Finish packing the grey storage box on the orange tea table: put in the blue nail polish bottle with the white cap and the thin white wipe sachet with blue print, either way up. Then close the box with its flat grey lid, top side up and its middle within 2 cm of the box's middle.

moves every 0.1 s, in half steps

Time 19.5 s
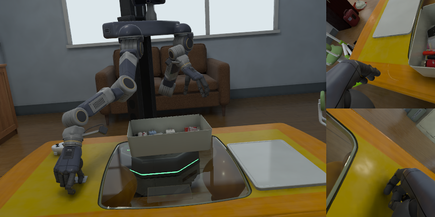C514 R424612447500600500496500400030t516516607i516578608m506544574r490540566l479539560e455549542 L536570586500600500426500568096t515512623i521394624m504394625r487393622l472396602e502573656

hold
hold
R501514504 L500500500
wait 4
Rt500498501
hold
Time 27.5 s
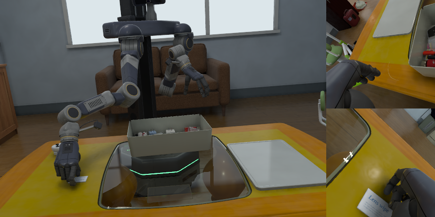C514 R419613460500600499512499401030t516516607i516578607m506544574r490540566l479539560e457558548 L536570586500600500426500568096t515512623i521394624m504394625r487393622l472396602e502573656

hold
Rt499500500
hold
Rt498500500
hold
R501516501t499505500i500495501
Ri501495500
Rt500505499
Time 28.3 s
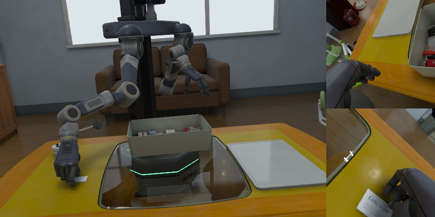C514 R419613460500600500513500401027t516518607i516575607m506544574r490540566l479539560e457557547 L536570586500600500426500568096t515512623i521394624m504394625r487393622l472396602e502573656

Rt501505500i501495501
Ri500496501
Ri500496501
Rt501503500i500496501
Ri501496501
Rt500499500i500500501
Rt500501500i500498500m500500498r500500499l500500499
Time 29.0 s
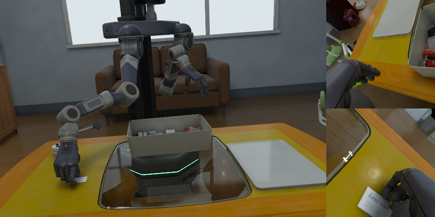C514 R419613460501600499513499401021t517521606i517570607m506544574r490540566l479539560e457557547 L536570586500600500426500568096t515512623i521394624m504394625r487393622l472396602e502573656

Rt500502500i500497500m500500497r500500497l501500497
Rt500503500i500496500m500500497
Rt500503500m500500497r500500497l501501497
Rm500500497r500500497l500500497
hold
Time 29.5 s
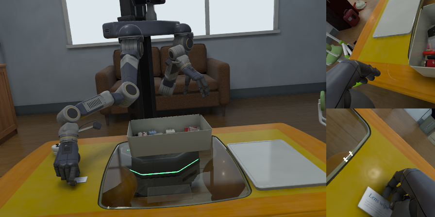C514 R419613460501600499513499401020t516522606i517570607m506544569r491540561l479539555e457557548 L536570586500600500426500568096t515512623i521394624m504394625r487393622l472396602e502573656

R503512506m500500497r500500497l500500498e506498500 L499498501
R503502506e506488500 L499488501e499488501
R503484506m500500497r499501498l500501498e501474501 L500472500e500472500
R501464504e501464501 L501458501e499460499
R501448501m500501498l500501499e503460500 L501452504e499456496
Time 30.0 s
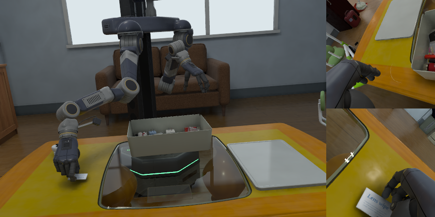C514 R419608460501600500513500401020t517522607i517570608m506544565r490541558l479540553e457552547 L536563586500600500426500568096t515512623i521394624m504394625r487393622l472396602e502568656

R501450501r500501499l500501499e501460499 L500454503e499458496
R500460500e499460499 L499462501e501462501
R500476500r500501499e496466501 L500478503e504472510
hold
R500500503
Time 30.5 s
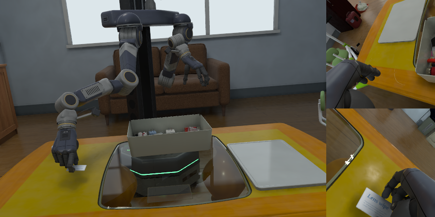C514 R419601460501600500513500401021t517522607i517570608m506545565r490542557l478541552e457543548 L536556586500600500426500568096t515512623i521394624m504394625r487393622l472396602e502559657

hold
hold
hold
R507488510
R516480521
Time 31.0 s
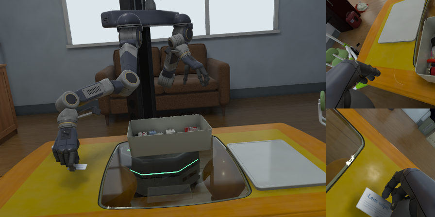C514 R420600461501600500513500401021t517522607i517570608m506545565r490542557l478541552e458544548 L536556586500600500426500568096t515512623i521394624m504394625r487393622l472396602e502560657

R529470534500498500500
R537460545
R544450555500498500500
R550446560500496500500
R553446566
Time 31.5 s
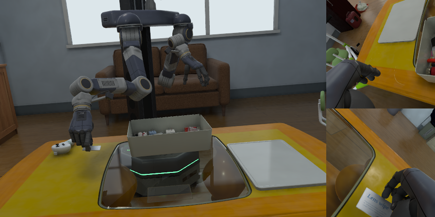C514 R432588475500600499516499401021t517522607i517570608m506545565r490542557l478541552e471553557 L536556586500600500426500568096t515512623i521394624m504394625r487393622l472396602e502560656

R554448567501496499500e540524542
R557456570501496499500e536524546
R560466573501496499500
R561478574501496499500
R563486576501496499500
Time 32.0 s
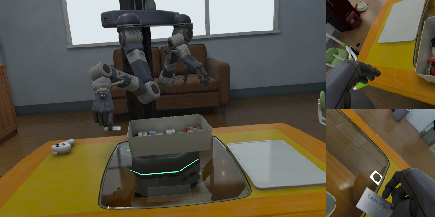C514 R449579495500600499519499402021t517522607i517570608m506545565r490542557l478541552e479561573 L536556586500600500426500568096t515512623i521394624m504394625r487393622l472396602e502560656

R564494577503496500500
R564500577501496499500
R564502577500496500500
R563502576500496500500
R556502569501496499500
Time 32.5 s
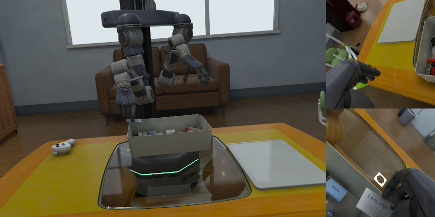C514 R466578516499600499523499403021t517522607i517570608m506545565r490542557l478541552e471570601 L536556586500600500426500568096t515512623i521394624m504394625r487393622l472396602e502560656

R549502559501496499500
R536502544
R524502529501498499500
R513500515
hold
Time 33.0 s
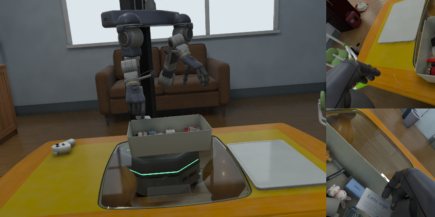C514 R474579524500600500525500403021t517522607i517570608m506545565r490542557l478541552e458571612 L536556586500600500426500568096t515512623i521394624m504394625r487393622l472396602e502560656

hold
hold
R499516501
R499536501
R500550503
R500556503
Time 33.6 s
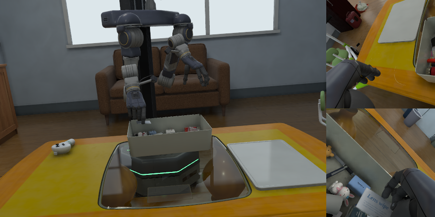C514 R473586524500600500525500403021t517522607i517570608m506545565r490542557l478541552e452570617 L536556586500600500426500568096t515512623i521394624m504394625r487393622l472396602e502560656

R499554501
R499544501
R500538503e472492512
R500536503
R499532501
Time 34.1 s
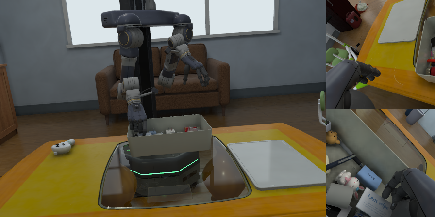C514 R473599524500600500525500403021t517522607i517570608m506545565r490542557l478541552e444568621 L536556586500600500426500568096t515512623i521394624m504394625r487393622l472396602e502560656

R499526501t499502499
R501512501t499501500i500499500
Rt500499500i500501500
R499498501t500497500i500502500
Rt500496500i500504500
